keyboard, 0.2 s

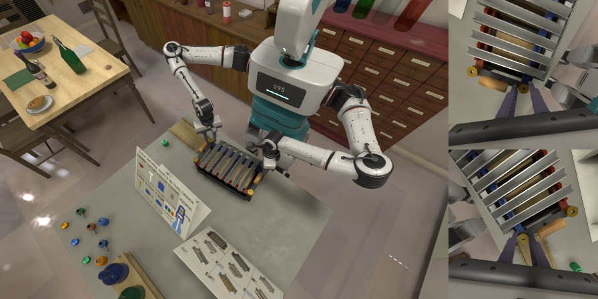R -113 857 564, 0 100 0, -95 0 -31, 32. L 158 856 385, 0 100 -1, 10 1 100, 32. Base. Camera 986, -4 86 51, 100 5 0

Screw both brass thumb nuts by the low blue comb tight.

R> e23 x32 L> e22 x32
